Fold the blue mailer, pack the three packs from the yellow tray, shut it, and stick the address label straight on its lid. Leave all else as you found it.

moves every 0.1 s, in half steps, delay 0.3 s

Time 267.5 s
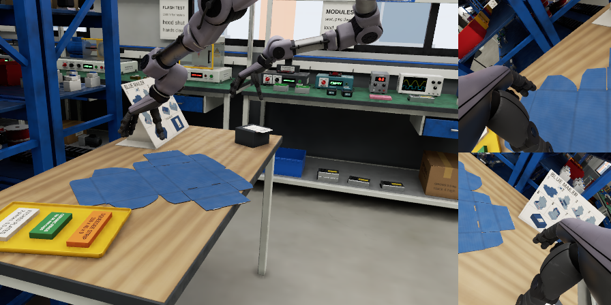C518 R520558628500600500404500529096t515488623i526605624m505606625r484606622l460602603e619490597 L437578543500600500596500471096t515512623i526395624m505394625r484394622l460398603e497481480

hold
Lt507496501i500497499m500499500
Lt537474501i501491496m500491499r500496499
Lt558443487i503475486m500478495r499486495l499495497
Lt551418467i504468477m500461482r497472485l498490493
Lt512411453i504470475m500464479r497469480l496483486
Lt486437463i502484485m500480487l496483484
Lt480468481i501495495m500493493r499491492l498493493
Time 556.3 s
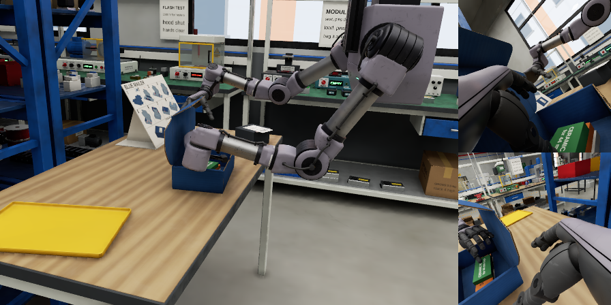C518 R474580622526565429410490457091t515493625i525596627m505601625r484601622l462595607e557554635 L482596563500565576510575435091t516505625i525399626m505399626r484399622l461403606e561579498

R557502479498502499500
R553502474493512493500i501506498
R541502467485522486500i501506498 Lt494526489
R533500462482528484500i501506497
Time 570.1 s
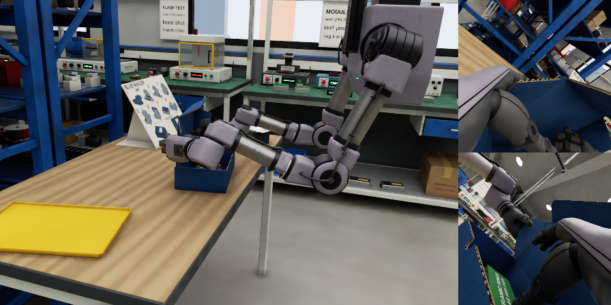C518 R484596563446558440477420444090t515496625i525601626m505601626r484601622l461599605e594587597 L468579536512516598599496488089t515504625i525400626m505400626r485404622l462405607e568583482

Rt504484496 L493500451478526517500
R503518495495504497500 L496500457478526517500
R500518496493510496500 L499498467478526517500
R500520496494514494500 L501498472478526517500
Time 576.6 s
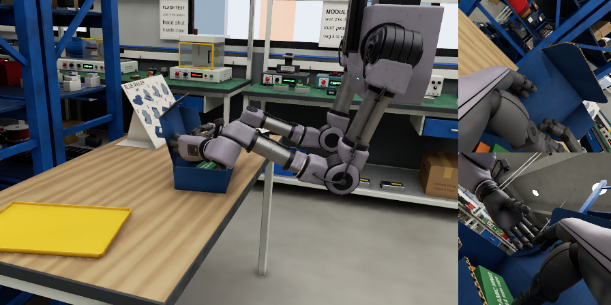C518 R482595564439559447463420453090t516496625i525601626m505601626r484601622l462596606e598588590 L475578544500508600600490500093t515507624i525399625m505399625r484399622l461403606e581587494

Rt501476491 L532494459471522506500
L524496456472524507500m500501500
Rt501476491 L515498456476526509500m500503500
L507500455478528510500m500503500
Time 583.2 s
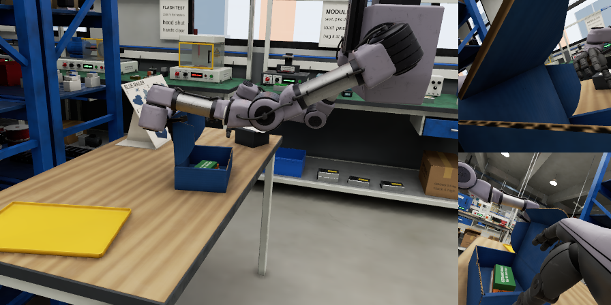C518 R497584601484570430448434446094t515492624i525601626m505601626r484601622l461598605e594576638 L457579565519576562522558421093t515507624i525399625m505399625r484399622l461403606e529548503

R464488501509542485500
R462492489507534488500
R464494483507522493500
R468496476505510496500
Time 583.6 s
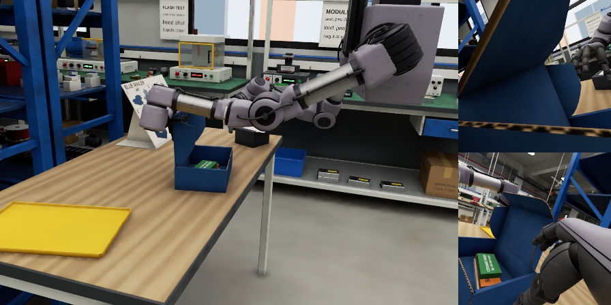C518 R495582607474578443426446459094t515492624i525601626m505601626r484601622l461598605e603577641 L457579565520576562522558422093t515507624i525399625m505399625r484399622l461403606e529548503

R477498469
R490500463500502500500
R498500461
R498502461
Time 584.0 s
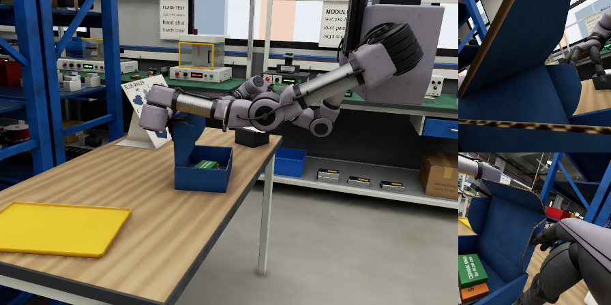C518 R488581603471581449418451469094t515492624i525601626m505601626r484601622l461598605e597582628 L457579565519576562522558422093t515507624i525399625m505399625r484399622l461403606e529548503

R492500463
R493500477
R498500492
Ri500501499
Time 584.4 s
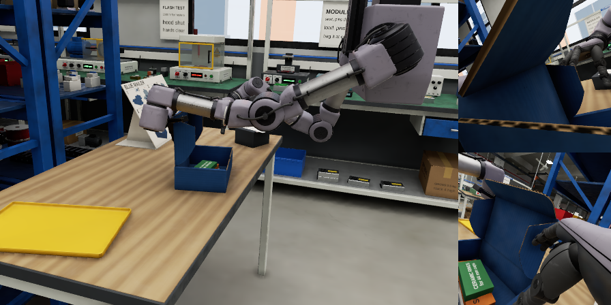C518 R487581595471581449418451469094t515492624i525600626m505601626r484601622l461598605e594585616 L457579565520576562522558422093t515507624i525399625m505399625r484399622l461403606e529548503

R501500503
R503500514
R507500530
R504500540i500501500
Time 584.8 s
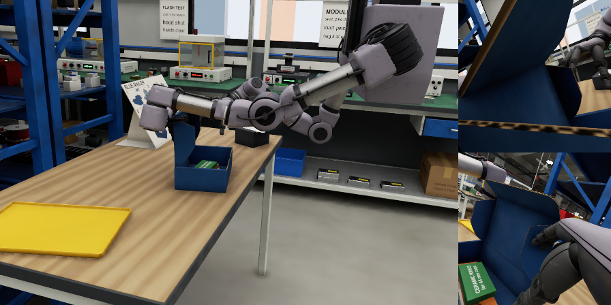C518 R486581593471581449418451469094t515492624i525600625m505601626r484601622l461598605e592586612 L457579565519576562522558422093t515507624i525399625m505399625r484399622l461403606e529548503

R503500542
R513496541i500500501
R525494539
R522494525
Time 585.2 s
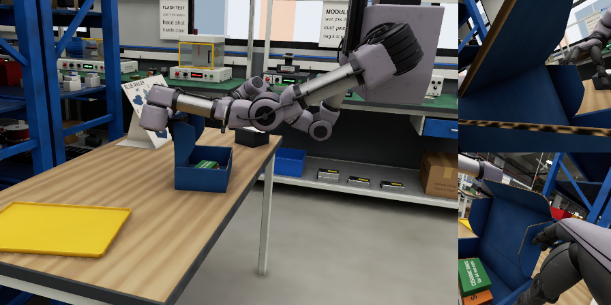C518 R487581599471581449418451469094t515492624i526602625m505601626r484601622l461598605e594584620 L457579565519576562522558422093t515507624i525399625m505399625r484399622l461403606e529548503

R508498510
Ri500499500
R498500499
R500492500500498500500 L498500499
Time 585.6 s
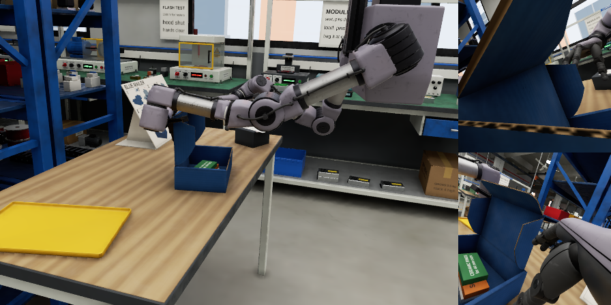C518 R491580606471581450418451469094t515492624i526602626m505601626r484601622l461598605e599581631 L457579565520576562522558422093t515507624i525399625m505399625r484399622l461403606e529548503

R495452492501494503500 L491500495500494500500
R485408482500488507500 L483500490500492500500
R466394475495482511500 L486500492500494500500
R451398470490478513500
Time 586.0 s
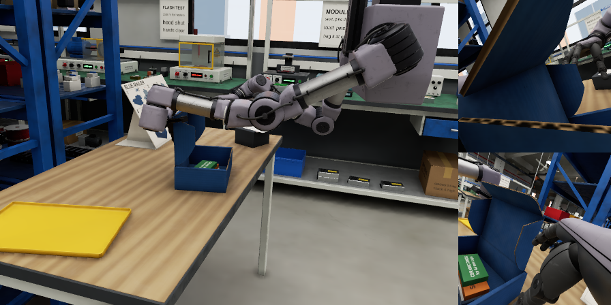C518 R491578606471581449419451468094t515492624i525600626m505601626r484601622l461598605e599581632 L457579565519576562523558422093t515507624i525399625m505399625r484399622l461403606e529547503

R438408464488476516500
R430420457489474519500
R426430445491468523500
R428438435493464526500
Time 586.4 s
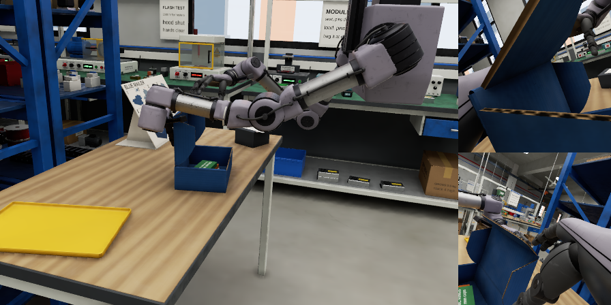C518 R483556600472576442428443460094t515492624i525601626m505601626r484601622l461598605e584576632 L454579564517576562526558423093t515507624i525399625m505399625r484399622l461403606e528548502

R441458420500464531500
R461476406509464536500
R490496402519468535500
R511508406524472533500 L501500498
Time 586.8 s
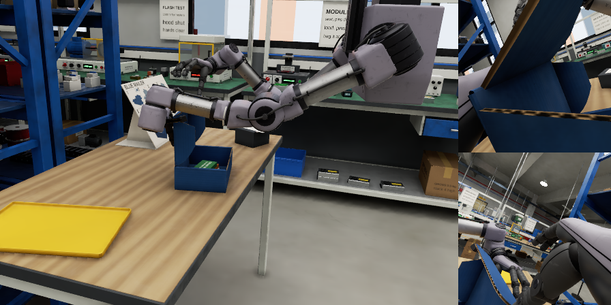C518 R467541586475568431452429448094t515492624i525601626m505601626r484601622l461598605e561566623 L454579564517576563526558423093t515507624i525399625m505399625r484399622l461403606e529548502

R526516422523480528500
R533518438521486522500
R521512466
R506502490503498502500
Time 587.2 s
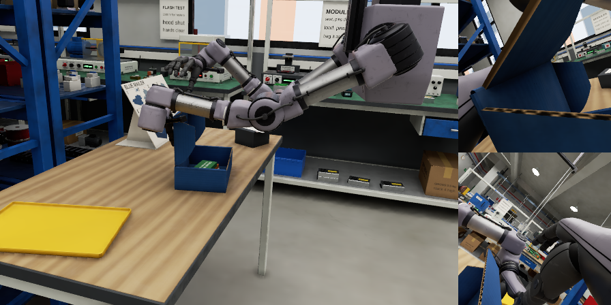C518 R466541566474571434484430431094t515492624i525601626m505601626r484601622l461598605e550560607 L454579563517576562526558423093t515507624i525399625m505399625r484399622l461403606e529548502

hold
hold
R507516500 L501502503
R516530500500502500500
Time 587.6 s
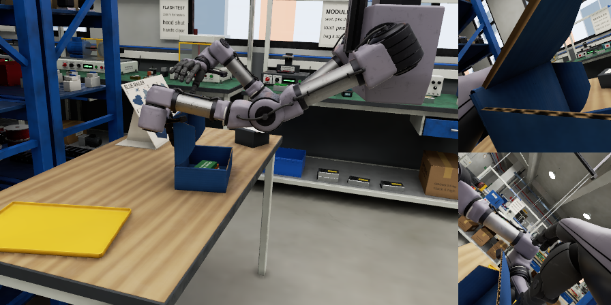C518 R469543560471573439492434425094t515492624i525601626m505601626r484601622l461598605e551562598 L454579563517576562526558423093t515507624i525399625m505399625r484399622l461403606e528548502

R529530502499502502500 L505500503
R538524500496500502500 L512498500
R542522500493500500500 L517498499
R545524499490502501500 L519498500
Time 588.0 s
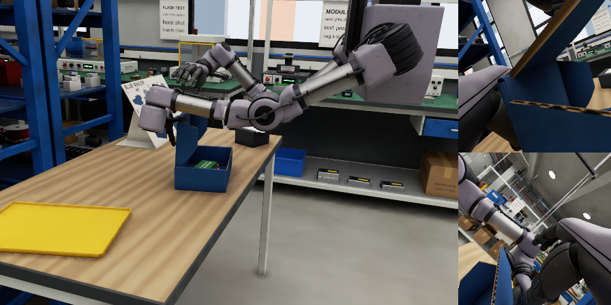C518 R471546560470573439492434425093t514493625i525601626m505601626r484601622l461598605e553565598 L454579564517576563526558423093t515507624i525399625m505399625r484399622l461403606e528547502

R547528500486506503500t501498500 L520502498498502496500
R550534503482510503500t502497499 L520504498498502492500
R551540501482512503500 L520506498500500488500
R549544500486512503500 L523510497500500488500
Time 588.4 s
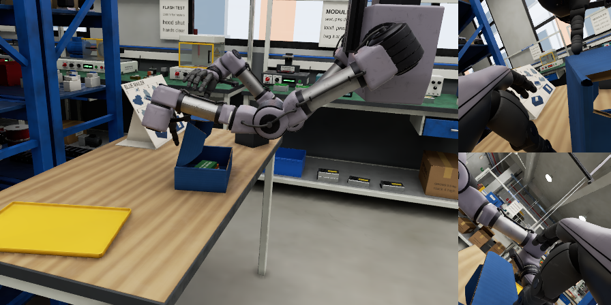C518 R480550560468570436492431428092t514494625i525601626m505601626r484601622l461598605e562572598 L458579564517576562526558422093t515507624i525399625m505399625r484399622l461403606e532553502

R543552498488512504500t501495498 L521512496500500488500
R537556497489510503500t499494498 L518512497498500487500
R533556497492506505500 L513510498497500489500
R529554499496506507500t498496498 L510512499499500490500
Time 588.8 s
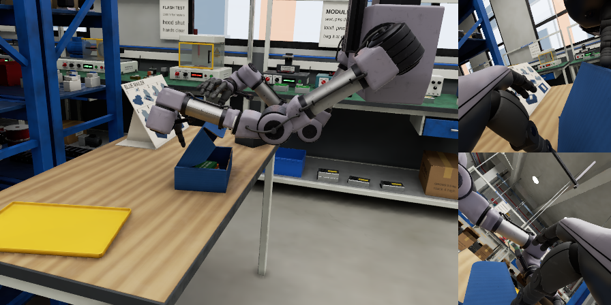C518 R491557561460562433488424437091t517495625i525601626m505601626r484601622l461598605e579582599 L463580563523575562530555422093t515507624i525399625m505399625r484399622l461403606e535557503

R524552499498506508500t498497498 L507512500501500491500t501500500
R520550498498506508500t498496498 L508512498500500493500
R510530499t498498498
Rt498499499
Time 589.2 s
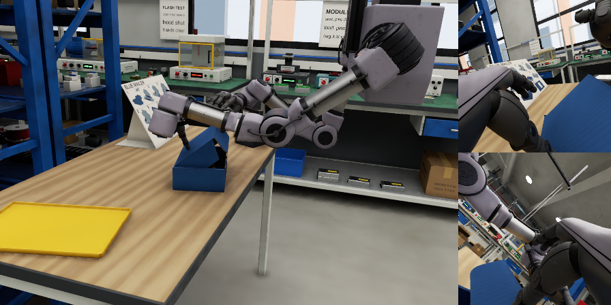C518 R498568560454558433487421441095t517491624i525601626m505601626r484601622l461598605e593587598 L465583563529574561534552421093t514507624i525399625m505399625r484399622l461403606e537559502

R497502501 L497498501500500500500t501501499
Rt497500499
hold
Lt500501500
